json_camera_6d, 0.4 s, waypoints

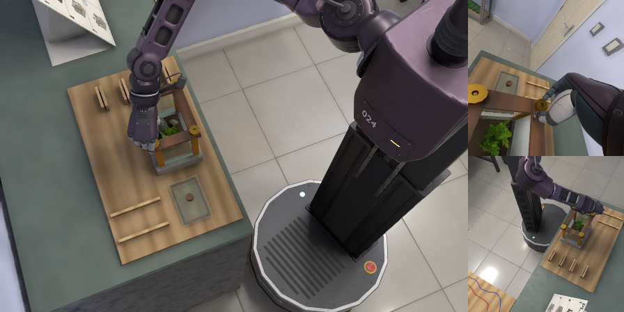R -188 -30 1139, -2 42 91, -9 90 -42, 16, tips 14 19 105, 13 57 105, 5 36 59, -8 34 54, -18 34 47. Base. Camera 2066, 2 -42 -91
{"arm": {"position": [-0.188, -0.030, 1.139], "rotation": [0.996, 0.089, -0.015, -0.087, 0.903, -0.420], "gripper": 0.016, "thumb": [0.014, 0.019, 0.105], "index": [0.013, 0.057, 0.105], "middle": [0.005, 0.036, 0.059], "ring": [-0.008, 0.034, 0.054], "little": [-0.018, 0.034, 0.047]}, "base": [0.000, 0.000, 0.000]}

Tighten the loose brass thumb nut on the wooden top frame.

{"arm": {"position": [-0.188, -0.030, 1.139], "rotation": [0.996, 0.090, -0.015, -0.088, 0.903, -0.420], "gripper": 0.007, "thumb": [-0.003, 0.025, 0.105], "index": [0.028, 0.051, 0.106], "middle": [0.005, 0.036, 0.059], "ring": [-0.008, 0.034, 0.053], "little": [-0.018, 0.034, 0.047]}, "base": [0.000, 0.000, 0.000]}
